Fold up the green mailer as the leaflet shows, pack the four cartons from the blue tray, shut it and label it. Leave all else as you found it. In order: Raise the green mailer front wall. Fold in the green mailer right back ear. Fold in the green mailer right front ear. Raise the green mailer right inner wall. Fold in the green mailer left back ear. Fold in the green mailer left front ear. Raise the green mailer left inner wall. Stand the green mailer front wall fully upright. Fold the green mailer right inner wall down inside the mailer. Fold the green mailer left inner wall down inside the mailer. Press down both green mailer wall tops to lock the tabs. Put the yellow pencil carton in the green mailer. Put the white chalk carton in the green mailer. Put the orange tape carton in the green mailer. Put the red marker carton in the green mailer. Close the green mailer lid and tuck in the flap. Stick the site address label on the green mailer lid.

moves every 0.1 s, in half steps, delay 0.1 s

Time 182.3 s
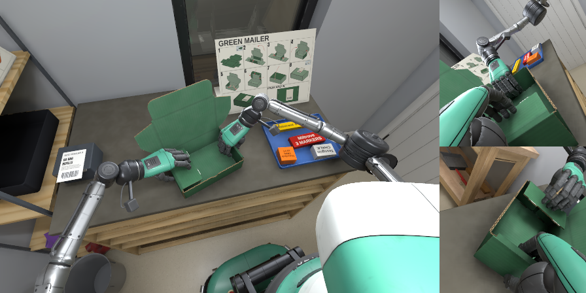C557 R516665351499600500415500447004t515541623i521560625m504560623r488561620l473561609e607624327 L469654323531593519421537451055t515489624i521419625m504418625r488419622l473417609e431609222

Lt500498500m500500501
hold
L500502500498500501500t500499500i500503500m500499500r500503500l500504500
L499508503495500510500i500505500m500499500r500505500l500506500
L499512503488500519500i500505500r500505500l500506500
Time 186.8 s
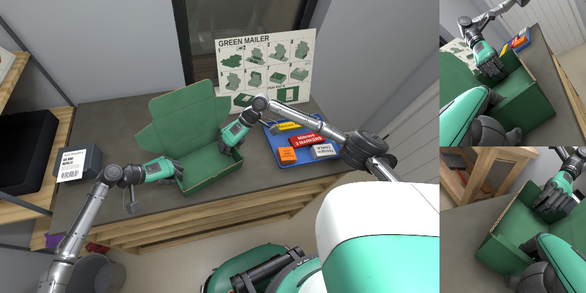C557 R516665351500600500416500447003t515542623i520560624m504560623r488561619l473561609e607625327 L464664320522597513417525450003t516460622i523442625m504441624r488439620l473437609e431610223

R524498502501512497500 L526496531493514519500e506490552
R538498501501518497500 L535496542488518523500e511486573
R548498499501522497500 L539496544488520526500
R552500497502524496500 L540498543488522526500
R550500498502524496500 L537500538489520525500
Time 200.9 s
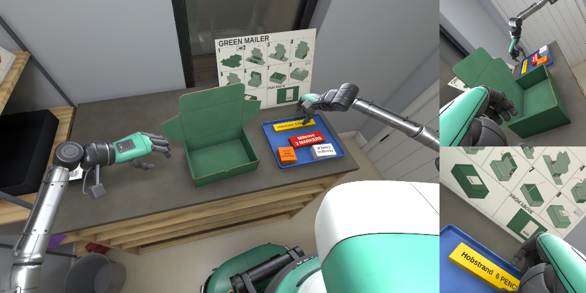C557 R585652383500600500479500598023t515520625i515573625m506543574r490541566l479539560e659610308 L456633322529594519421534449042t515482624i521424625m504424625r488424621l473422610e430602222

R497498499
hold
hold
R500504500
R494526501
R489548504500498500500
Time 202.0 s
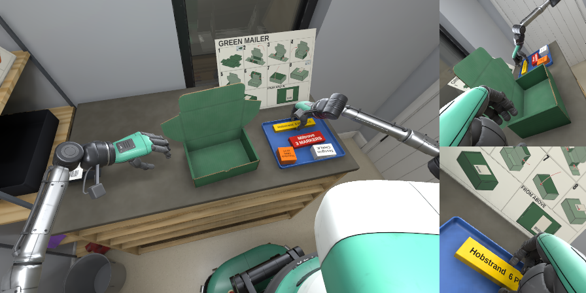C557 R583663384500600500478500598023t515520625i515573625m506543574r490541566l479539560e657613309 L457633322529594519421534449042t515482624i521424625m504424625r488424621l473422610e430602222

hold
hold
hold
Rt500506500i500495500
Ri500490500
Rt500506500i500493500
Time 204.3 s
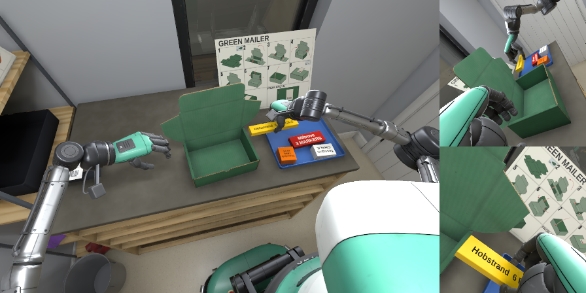C557 R548642362500600500474500596016t515525624i515569625m506544563r490542557l478542552e633615324 L457633322529594519421534449042t515482624i521424625m504424625r488424621l473422610e430602222

R408494448e414504528
R407498451500496500500e411500523
R404504457500496500500e407502516
R400510467e405504508
R399518477500496500500e406504503
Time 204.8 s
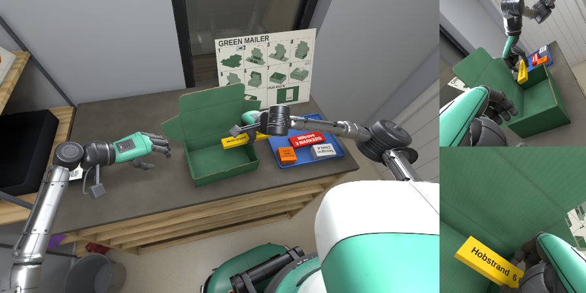C557 R522642349500600500471500596017t515525624i515569625m506545562r490543556l478542551e609616330 L457633322529594519421534449042t515482624i521424625m504424625r488424621l473422610e430602222

R398524487e409504496
R421522494501498502500
R463510497
hold
hold
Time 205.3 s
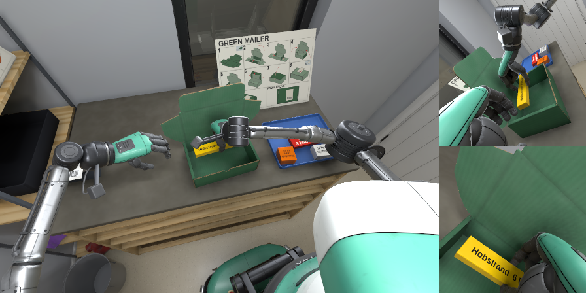C557 R503646347501600500469500595017t515525624i515569625m506545562r490543556l478542551e594617329 L456633322529594519421534449042t515482624i521424625m504424625r488424621l473422610e430602222

hold
hold
R496532500
R492564502503502501500
R494576501
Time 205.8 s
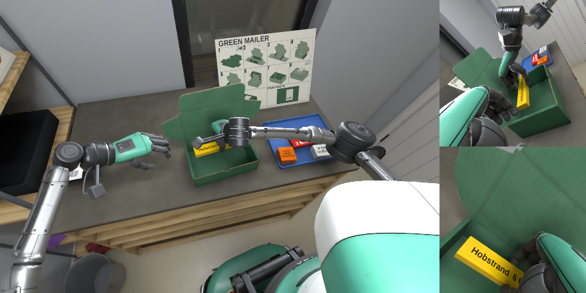C557 R503651347500600500469500595017t515525624i515569625m506545562r490543556l478542551e594620328 L456633322529594519421534449042t515482624i521424625m504424625r488424621l473422610e430602222

R498568501503500501500
R502550499
R502532499e503506498
R502514499
hold
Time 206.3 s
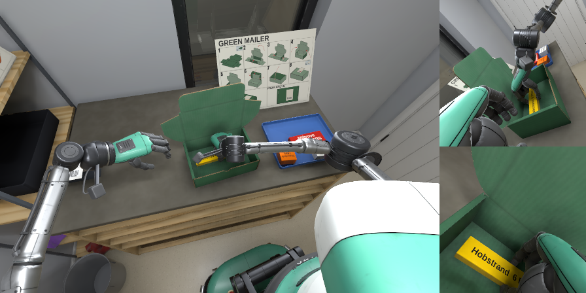C557 R503665347500600502470498595017t515525624i515569625m506545562r490543556l478542551e596624327 L456633322529594519421534449042t515482624i521424625m504424625r488424621l473422610e430602222

L500500500
R500498500
Rt501508498i501492498
Rt500503499i500497499
R501498497t500499500i500501500
Rt500499500i500501500
Rt500498500i500502500
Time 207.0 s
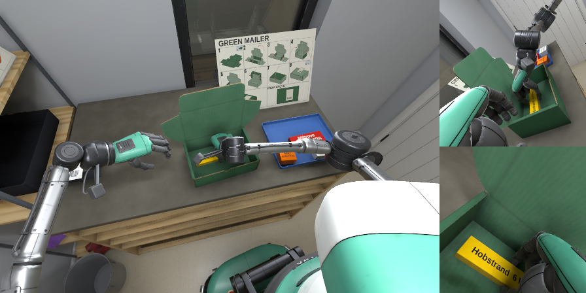C557 R503665347500600502470498595019t515524624i515571625m506545562r490543556l478542551e596624327 L456633322529594519421534449042t515482624i521424625m504424625r488424621l473422610e430602222

R500500500t500498500i500502500
Rt500494500i500505500m500499502r500499502l500499501
Rt500489500i500510500m500499506r500497503
Rt500485500i500514500r500498506l501498505
Rt500484500i500516500m500500506r500499504l501499504
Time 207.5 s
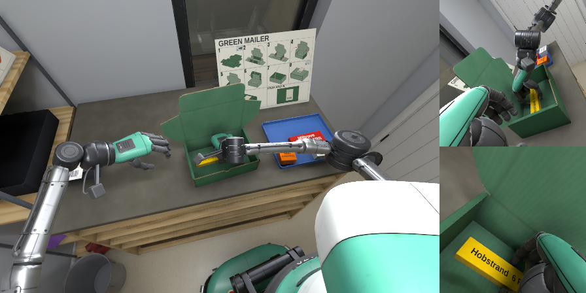C557 R503665347500600502470498595032t515515625i515579625m506544566r490540558l478541552e596624327 L456633322529594519421534449042t515482624i521424625m504424625r488424621l473422610e430602222

Rt500483500i500517500m500500506r500500503
Rr500500502l500500502
Rm500500503r500500502
Rr500500502l500500502
Rr500500502
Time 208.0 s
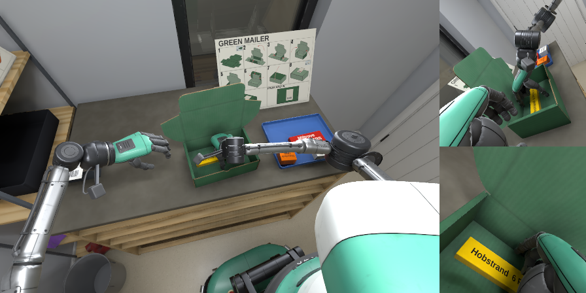C557 R503665347500600502470498595061t514495625i515599625m506544574r490540564l478539557e596624327 L456633322529594519421534449042t515482624i521424625m504424625r488424621l473422610e430602222

Rr500500502l500500502
R502494496r500500502
R504468491l501500501
R504438488l501500501
R507412484
R512400481499498498500
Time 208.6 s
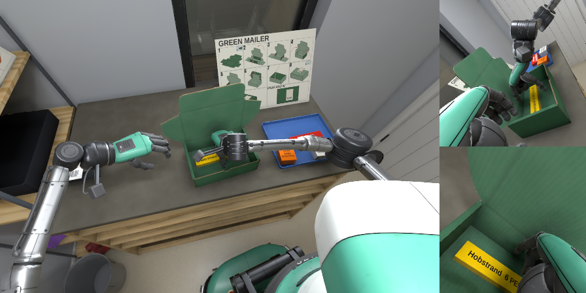C557 R503656345500600502470498595061t514495625i515599625m506544574r490540566l479539559e596622327 L456633322529594519421534449042t515482624i521424625m504424625r488424621l473422610e430602222

R536410486499488498500e529462513
R561432493500478500500e567472514
R584462500498470501500e599490506
R595490506497464499500e618502494
R597502509499462498500
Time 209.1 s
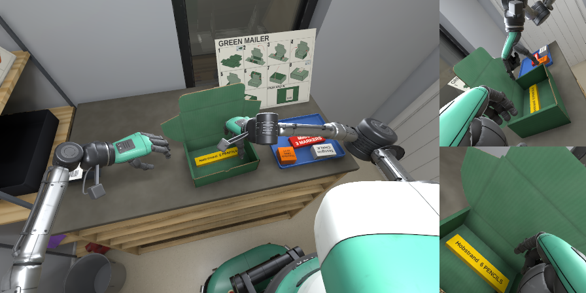C557 R520638343499600502450498587061t514495625i515599625m506544574r490540566l479539560e614615329 L456633322529594519421534449042t515482624i521424625m504424625r488424621l473422610e430602222

R596504508499462498500
R596504508497462499500
R597504507497462499500
R598504508498462501500
R597506509500462500500
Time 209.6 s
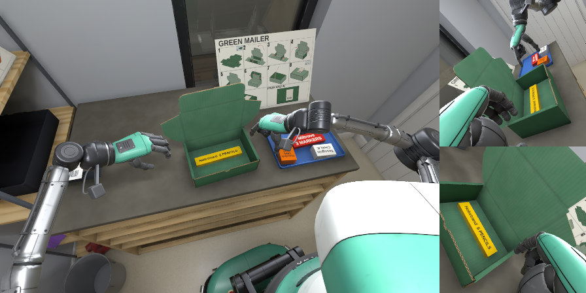C557 R546640345499600501423499564061t514495625i515599625m506544574r490540566l479539560e647614317 L456633322529594519421534449042t515482624i521424625m504424625r488424621l473422610e430602222

R597508509500462500500
R597510509499462498500
R597512509499464498500
R595516510497464499500
R595520510498462501500
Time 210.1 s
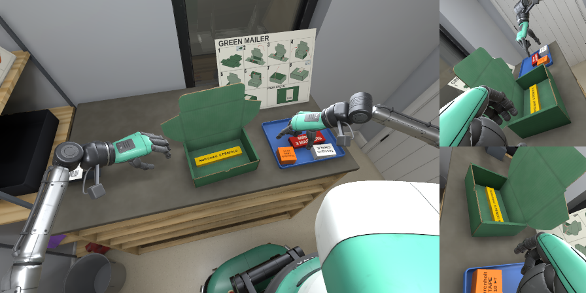C557 R572643347500600501406500534061t514495625i515599625m506544574r490540566l479539560e667603298 L456633322529594519421534449042t515482624i521424625m504424625r488424621l473422610e430602222

R596522508500460500500
R596524508499462498500
R596526508499462498500
R596526508499462498500
R590524506499464498500
